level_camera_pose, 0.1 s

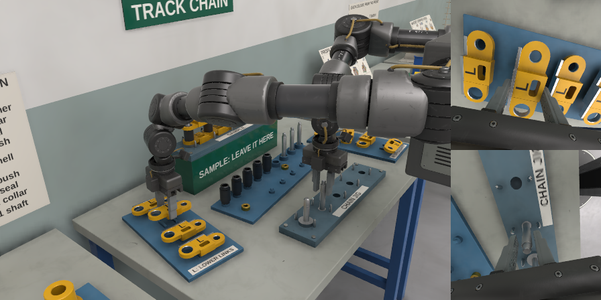R 246 581 976, 0 100 0, 76 0 -65, 28. L -187 605 935, -2 100 0, 64 1 -77, 50. Base. Camera 667, -2 42 91, 100 4 0
R561645494500600500576500435028 L453651484498600500564501423050 B500500500

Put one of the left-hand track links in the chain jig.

R562642494500600500576500435028 L467640484499600500565501424040
